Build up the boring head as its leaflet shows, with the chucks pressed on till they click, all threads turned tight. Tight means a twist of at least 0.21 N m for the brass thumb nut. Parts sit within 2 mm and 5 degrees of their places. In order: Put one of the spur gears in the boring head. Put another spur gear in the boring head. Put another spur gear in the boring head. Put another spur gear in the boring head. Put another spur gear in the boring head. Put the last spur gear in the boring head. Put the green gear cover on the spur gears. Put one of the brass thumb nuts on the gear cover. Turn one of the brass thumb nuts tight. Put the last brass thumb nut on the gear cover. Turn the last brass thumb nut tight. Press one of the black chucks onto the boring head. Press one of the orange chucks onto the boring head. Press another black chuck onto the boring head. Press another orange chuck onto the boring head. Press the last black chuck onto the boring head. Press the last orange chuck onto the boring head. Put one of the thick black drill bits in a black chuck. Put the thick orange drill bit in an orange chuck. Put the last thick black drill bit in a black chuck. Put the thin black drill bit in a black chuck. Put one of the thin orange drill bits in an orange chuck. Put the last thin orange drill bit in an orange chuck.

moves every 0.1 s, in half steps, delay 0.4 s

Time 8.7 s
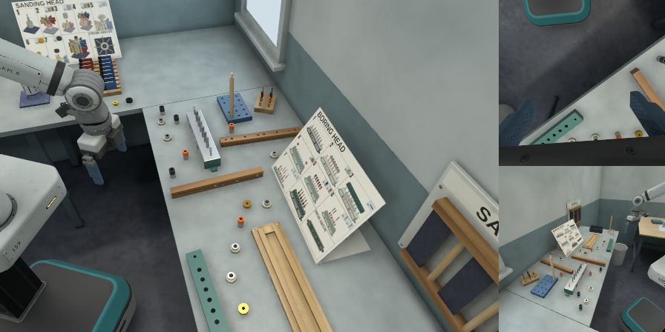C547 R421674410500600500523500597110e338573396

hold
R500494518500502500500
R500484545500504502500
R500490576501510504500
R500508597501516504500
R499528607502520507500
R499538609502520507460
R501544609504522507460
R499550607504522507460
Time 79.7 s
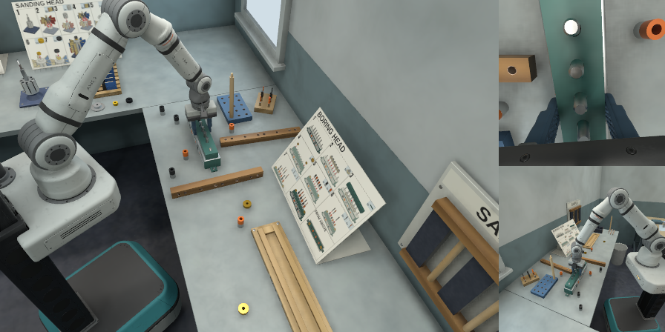C547 R465741519500600500406500466048e427606480

hold
R500486500
R498458500
R501434494
R508424485
R523434464
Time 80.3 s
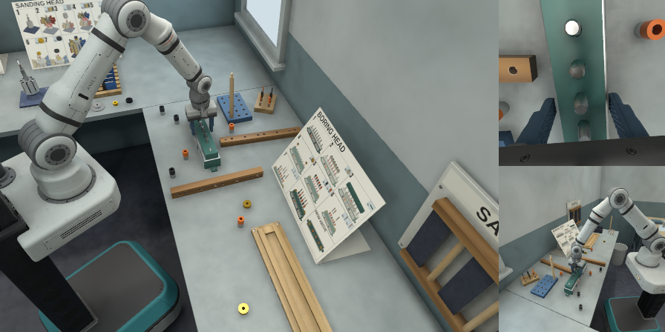C547 R465740519500600500406500466061e426606480

R539454433500498500500
R552476410500498500482
R558490403500498500500
R558498403500498500500
R556502402
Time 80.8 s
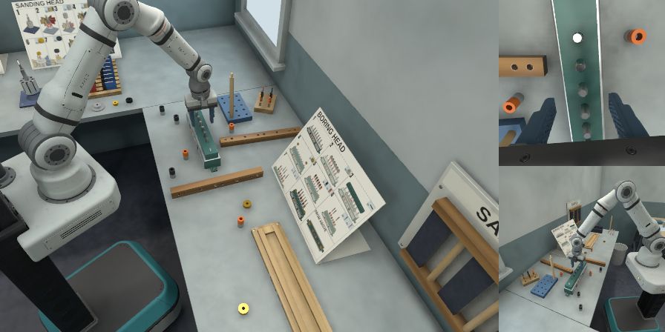C547 R469724512500600500406500466061e422596470

R556506402498498500500
R558510403498498500500
R558514405498496500500
R558516405
R556520404500498500500
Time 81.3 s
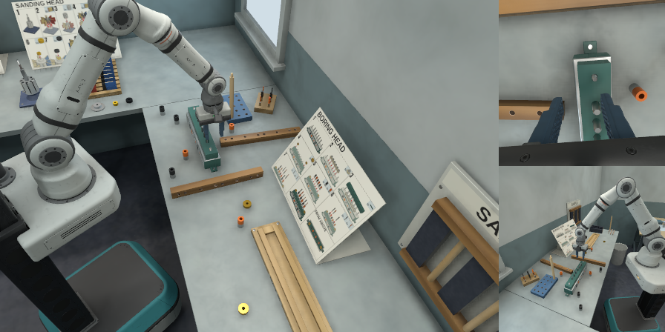C547 R483723487500600501407500465043e429595457

R556524404500498500500
R558528405
R555534406
R551542414499498498500
R545550424
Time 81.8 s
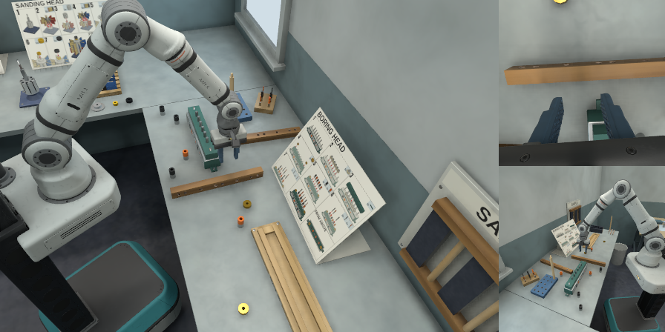C547 R498728462500600501407500462043e439599445

R534550444500498500500
R520546468
R509532488
R501516496
hold
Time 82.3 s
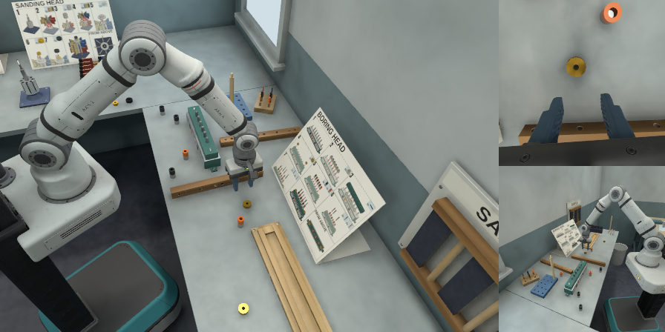C547 R509739441500600500408500461043e450609435

hold
hold
R501504502500492500500
R501510502500482500500
R502514500500476500500
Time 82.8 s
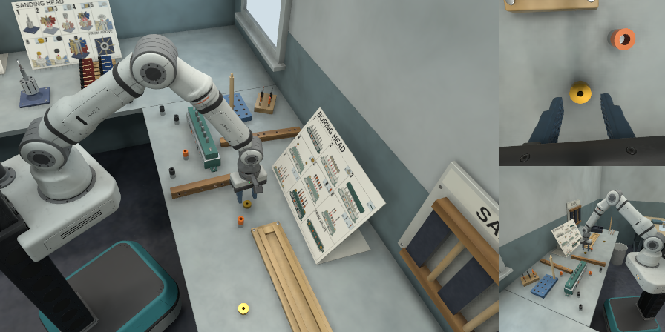C547 R510743440500600500408500461043e453612434

R502518500500476500500
R502524500500482500500
R500530500500490500500
R500528500
R500522500
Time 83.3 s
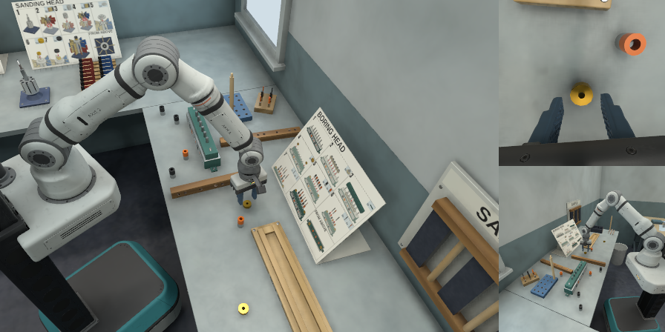C547 R511746440500600500415500448043e454614434

R500510500
R498504500
hold
R500500500500500500460
R500500500500500500460
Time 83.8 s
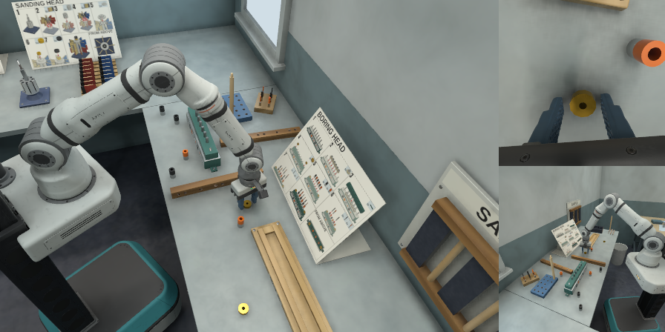C547 R511752440500600500417500444043e457618434

R500500500500500500460
R500500500500500500461
hold
hold
hold
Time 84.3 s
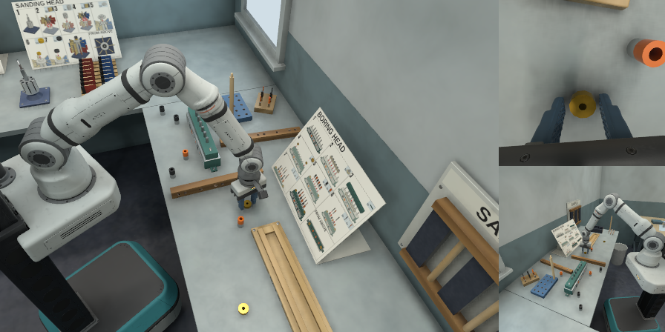C547 R511752440500600500417500444029e457618434

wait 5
R498478501
R494454507
R483434529500498498500
R471430553
R460436575500496500500
R453448585500496502500
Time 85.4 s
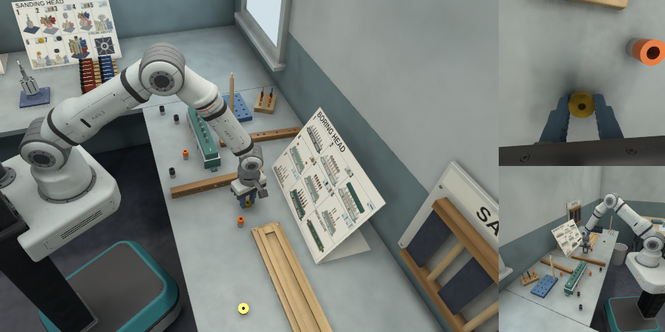C547 R511748440500600500417500444028e455615435

R449460593500496502500
R449466595
R449468595500496500500
R449470595
R448474597502496500500
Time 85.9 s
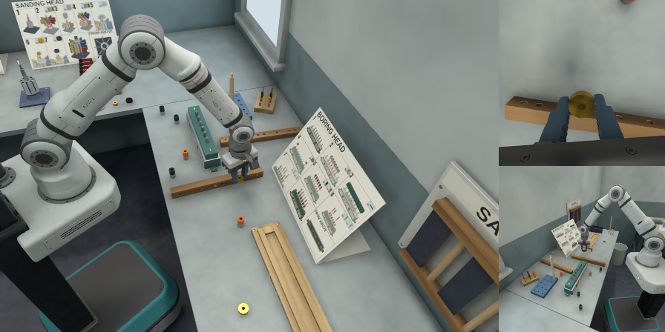C547 R501734459500600500419500442028e443603444

R448476597502496500500
R446478596500496500500
R448478597500496500500
R448480597501496502500
R448482597501496502500
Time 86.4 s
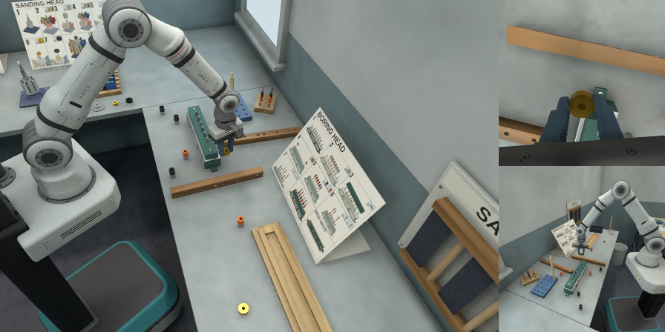C547 R488726484500600500421500439028e433597456

R446484596500496500500
R446484598500496500500
R446486598502496500500
R448488599502496500500
R448492599500496500500
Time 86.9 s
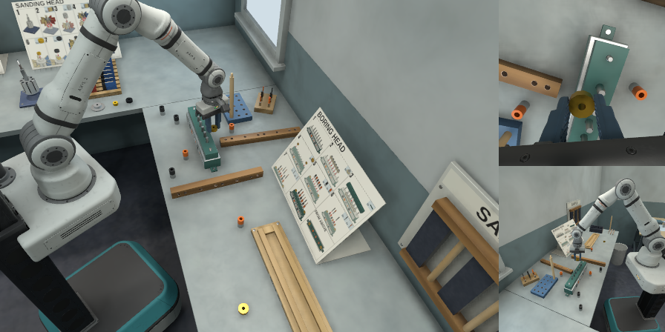C547 R475722509500600500423500437028e424596468

R448494599500496500500
R451500593502496500500
R456504582502496500500
R465510562
R476514542
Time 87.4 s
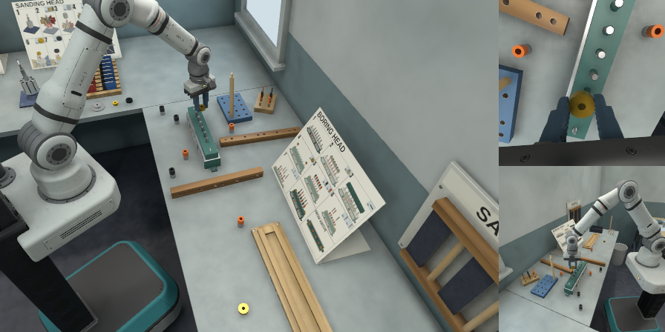C547 R462719534500600499425500434028e417599480

R489510520
hold
R500498500
hold
R500502500
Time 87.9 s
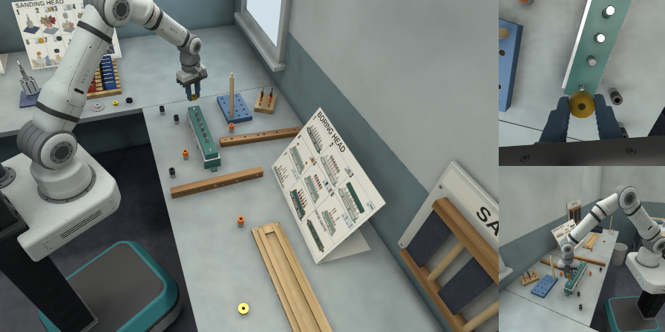C547 R454722549500600500426500433028e414604488

R500518500
R498534500
R498542500
R498538500
R498526500
R500518500
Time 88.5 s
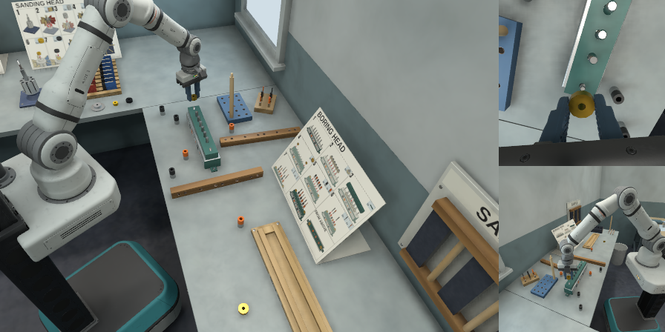C547 R454725549500600500426500433028e415606489

R500514500
R500514498
R500510498
R500504500
hold
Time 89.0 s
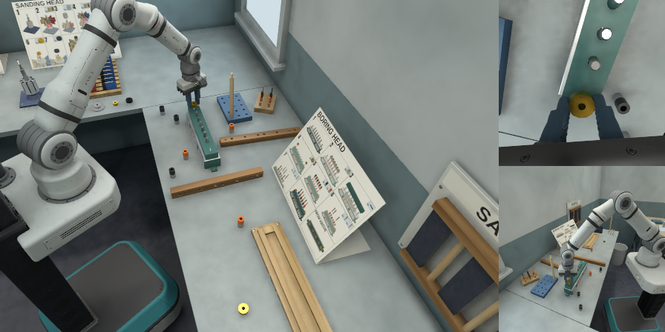C547 R454731549500600500426500433028e416609492

hold
R500502500500538500500
R500502500500576500500
R500502500500604500500
R500502500500612500500
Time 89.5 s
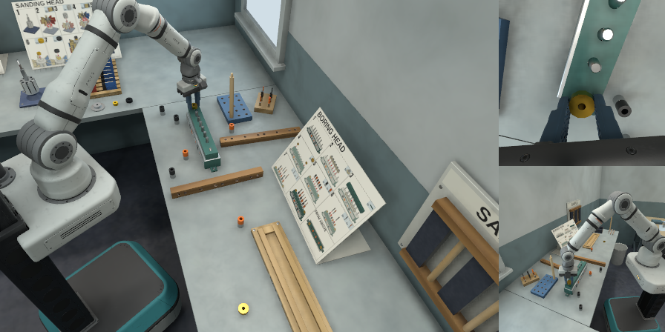C547 R454733549500600500426500433027e417610492

R500502500500616500500
R500502500500618500500
R500502500500618500500
R498502500500618500500
R498502500500618500500
